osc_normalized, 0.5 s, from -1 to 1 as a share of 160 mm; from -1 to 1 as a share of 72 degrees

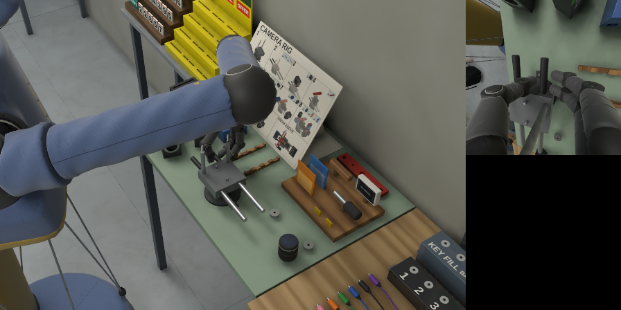R 609 71 76, -29 -11 -95, 89 33 -31, 24, tips 0 -24 177, 15 23 178, -15 23 178. Base. Camera 406 -1204 1342, 14 70 -70, 98 -20 -1

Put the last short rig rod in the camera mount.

[0.039, 0.036, 0.152, 0.000, 0.000, 0.000, 0.67, 0.000, 0.000, 0.000, 0.000, 0.000, 0.000, 0.000, -0.012, -0.001, 0.000, 0.000, 0.000]
